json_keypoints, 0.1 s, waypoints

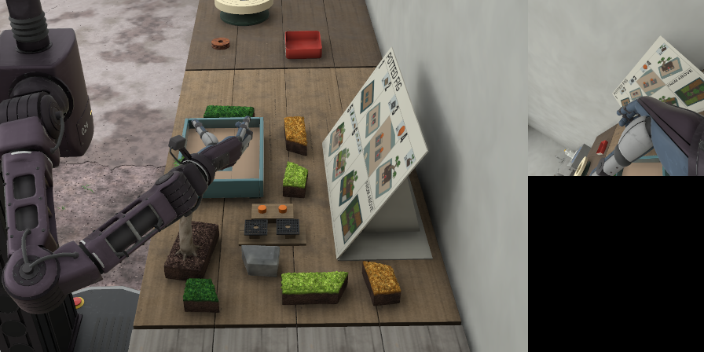R 412 -112 267, -12 99 12, 99 13 -7, 78, tips 13 -10 103, 16 89 104, 3 72 103, -11 77 103, -23 82 88. Base. Camera 496 -1222 957, 0 80 -59, 100 -1 -2
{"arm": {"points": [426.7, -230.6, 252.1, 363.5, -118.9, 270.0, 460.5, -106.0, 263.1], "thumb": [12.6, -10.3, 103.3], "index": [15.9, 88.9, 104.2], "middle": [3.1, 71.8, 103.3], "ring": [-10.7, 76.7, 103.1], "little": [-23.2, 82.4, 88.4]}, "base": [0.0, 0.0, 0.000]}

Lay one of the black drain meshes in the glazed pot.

{"arm": {"points": [426.6, -230.3, 252.5, 372.0, -117.4, 269.6, 451.8, -106.8, 264.0], "index": [13.8, 89.0, 104.3], "middle": [5.1, 35.8, 66.3], "ring": [-8.7, 32.7, 59.1], "little": [-18.6, 32.9, 52.4]}}
